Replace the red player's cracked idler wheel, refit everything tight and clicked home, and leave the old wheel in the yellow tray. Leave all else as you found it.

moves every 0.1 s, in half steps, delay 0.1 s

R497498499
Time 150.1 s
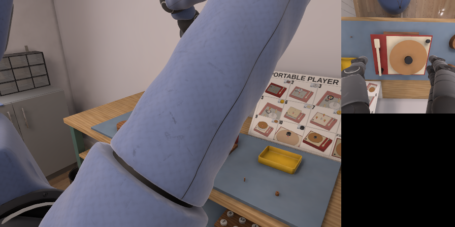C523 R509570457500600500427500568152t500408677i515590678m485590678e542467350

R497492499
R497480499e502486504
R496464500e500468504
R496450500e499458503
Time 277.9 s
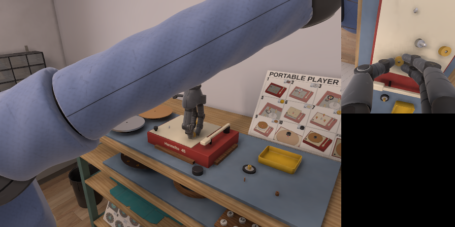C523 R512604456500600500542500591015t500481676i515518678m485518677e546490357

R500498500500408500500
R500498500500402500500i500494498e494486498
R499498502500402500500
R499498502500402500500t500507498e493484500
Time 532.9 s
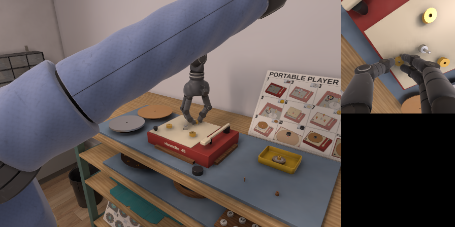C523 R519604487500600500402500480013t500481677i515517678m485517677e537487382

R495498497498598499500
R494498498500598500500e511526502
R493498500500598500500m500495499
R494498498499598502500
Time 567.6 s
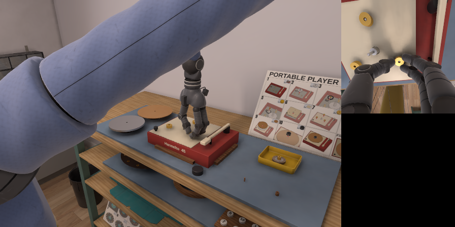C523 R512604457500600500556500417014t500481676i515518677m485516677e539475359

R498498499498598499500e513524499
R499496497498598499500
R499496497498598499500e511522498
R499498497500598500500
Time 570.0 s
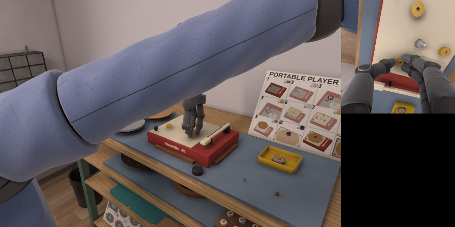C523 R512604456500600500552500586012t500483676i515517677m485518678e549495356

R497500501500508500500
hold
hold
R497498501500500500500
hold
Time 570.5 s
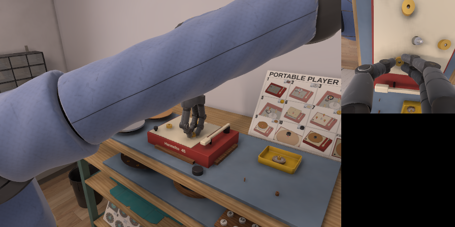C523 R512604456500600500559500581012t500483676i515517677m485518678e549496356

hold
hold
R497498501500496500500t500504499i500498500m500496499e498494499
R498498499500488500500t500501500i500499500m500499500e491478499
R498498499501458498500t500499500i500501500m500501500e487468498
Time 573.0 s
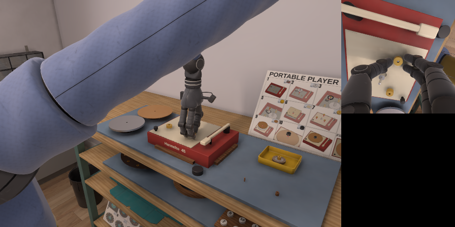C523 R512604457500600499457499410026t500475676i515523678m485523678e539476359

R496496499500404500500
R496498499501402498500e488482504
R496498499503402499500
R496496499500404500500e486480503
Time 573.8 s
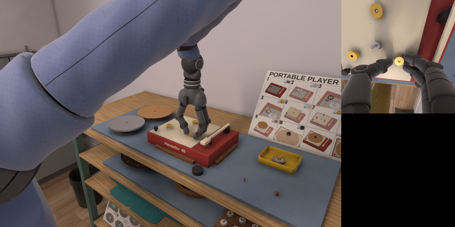C523 R512604457500600500585500448026t500475676i515523678m485523678e533467360

R497498498502404501500
R498496499502432501500
R498496499500472500500
R497498501
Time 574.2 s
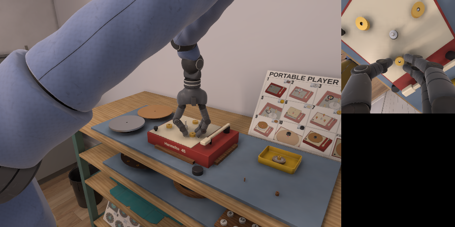C523 R512604456500600500600500510026t500475676i515523678m485523678e530463361

hold
hold
hold
Rt500504501i500494500m500495500
R496498499500502500500e514516497
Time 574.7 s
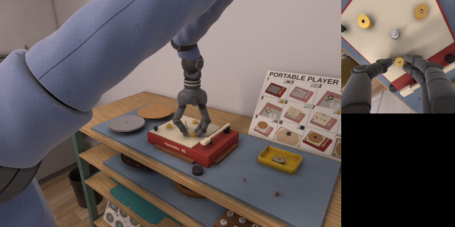C523 R512604456500600500599500512026t500475676i515523678m485523678e530463361

R497500501500504500500t500504500i500494500m500495500e515518496
R498500499500508500500t500501499i500498499m500499499e510514499
R498498499500518500500t500503498i500497498m500498499
R496498499500532500500t500506498i500495498m500496499
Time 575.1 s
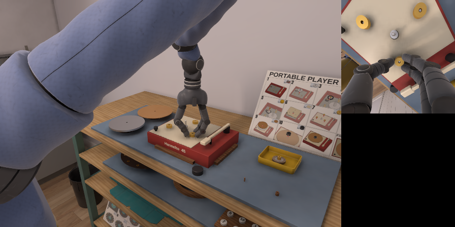C523 R512604457500600500600500509017t500479677i515519679m485519678e531464361

R497498501498560499500t500507498i500494498m500495499
R497498501498584499500i500494498m500495498e516522498
R497498501500596500500t500506498i500493498m500494498
R498498499500598500500
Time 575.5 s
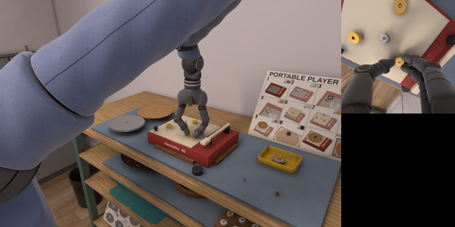C523 R512604457500600500595500468014t500482676i515518678m485518678e534468360

R498496499498600499500e516524498
R496498499498600499500t500507498
R496498499498598499500m500496499e514522500
R497498498498598499500
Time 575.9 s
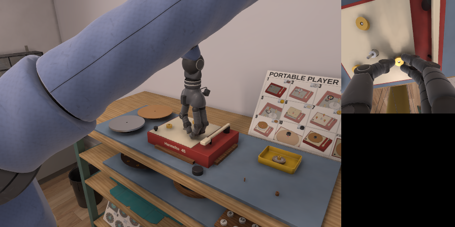C523 R512604457500600500548500412013t500481676i515517678m485517677e537473359

R497498498498598499500
R497498498500600500500e517526497
R497498498500600500500
R497498498497600501500e513524499
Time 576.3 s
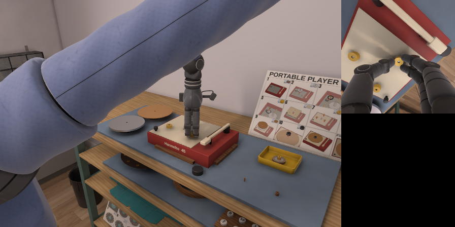C523 R513604457500600500477500403013t500481676i515516678m485516677e540477358

R497498498497598501500
R497498498498598499500e514524497
R497498498500598500500
R497500498500598500500e512522496
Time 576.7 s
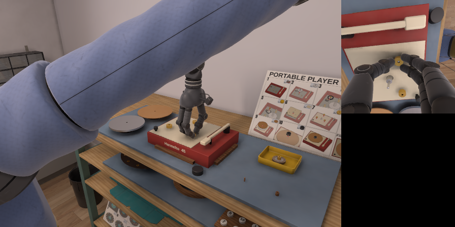C523 R513604457500600500418500443013t500480676i515515677m485516677e542481358

R498498496499598502500t500509497i500497499m500498499
R495498497497600501500e510520499
R495500497497600501500
R494500498498598499500e511522498
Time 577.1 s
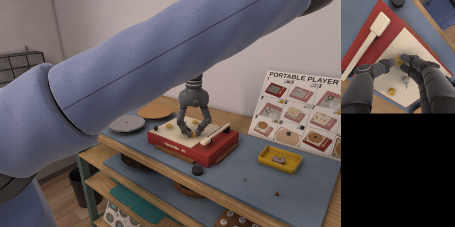C523 R513604457500600500401500514012t500481676i515515677m485516677e545485357

R495500497500598500500
R494498498500598500500e511524498
R494500498500596500500
R494500498500596500500t500508497i500496499m500494499e507518500
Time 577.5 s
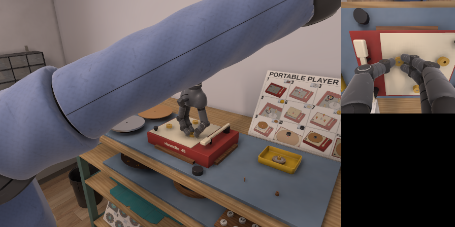C523 R513604456500600500435500576012t500482676i515515677m485517677e547489356

R496500499499594502500
R494500501499594502500e507518500
R494500501500596500500
R494500501498594499500
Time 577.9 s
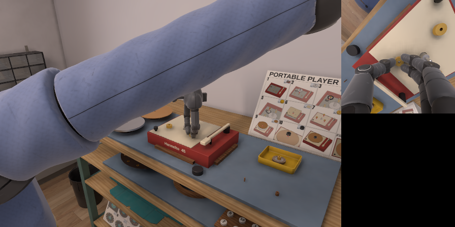C523 R512604456500600500501500600011t500483676i515515678m485517678e548492356

R496500499498590499500e507518504
R496500499500560500500
Rt500506498
R498500499500504500500t500503499i500498500m500496499
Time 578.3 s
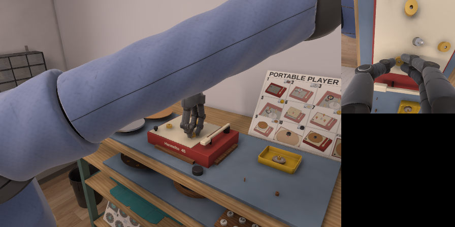C523 R512604456500600500557500582011t500483676i515516678m485517678e549495356

hold
R497498501
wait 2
Rt500504499i500497499
R497498501
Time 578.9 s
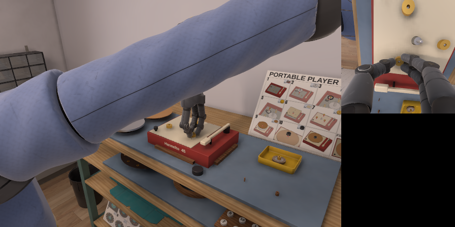C523 R512604456500600500559500581012t500482676i515516678m485517678e549495356

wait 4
R497498498500498500500t500502499i500499499m500498499e499496497
R497500498500490500500t500500499i500500501m500499500e493480496
R498500499500460500500t500498500i500501500m500502500e488470499
R498496499500428500500t500497500i500503500m500503500
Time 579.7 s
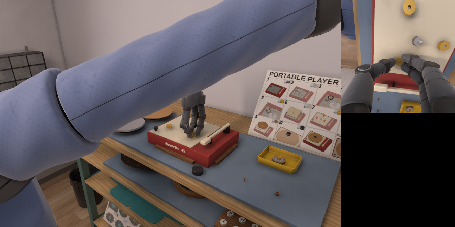C523 R512604456500600500556500583012t500482676i515516678m485518678e548493356

R498498499500412500500t500496500i500504499m500504500e493484500
R498498499500406500500t500494501i500506500m500506500
R497496501500404500500i500506500e493484500
R499496502500404500500i500504500m500503500
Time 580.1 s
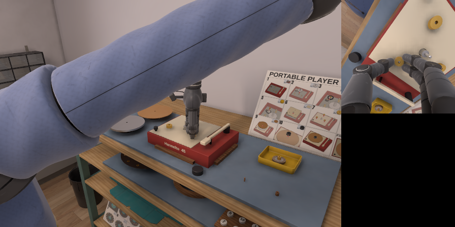C523 R512604456500600500499500600021t500478676i515520678m485521678e546488356

R499496502502402501500t500499500i500501500m500501500e493486500
R500498500502402501500m500499500
R498496499501402498500e493484500
R497496501501406498500
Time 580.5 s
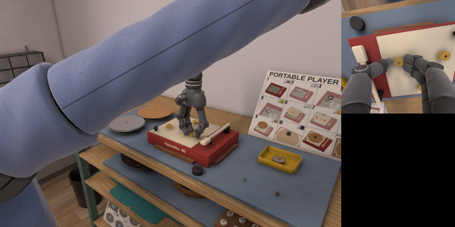C523 R513604456499600500432500574027t500475677i515524678m485524678e544484356

R496496502500408500500e501502503
R498498503500410500500
R499498502500408500500
R497496501501404498500e492484502
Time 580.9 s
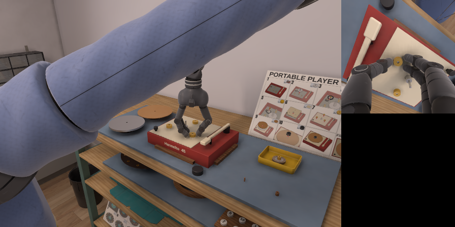C523 R513604456500600500401500513026t500475677i515524678m485523678e543482357

R494498501503402499500
R496498502502404501500e491482503
R497496501500404500500
R497496501500402500500
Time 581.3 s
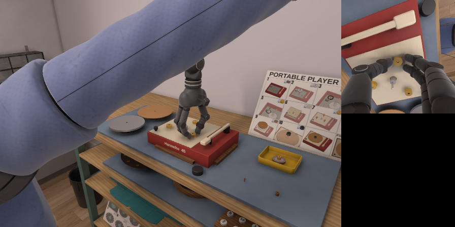C523 R513604457500600500417500445026t500475677i515524678m485523678e541478358

R494498501500402500500e489484505
R497498501501402498500
R496496499503404499500e487482501
R496498499502404501500
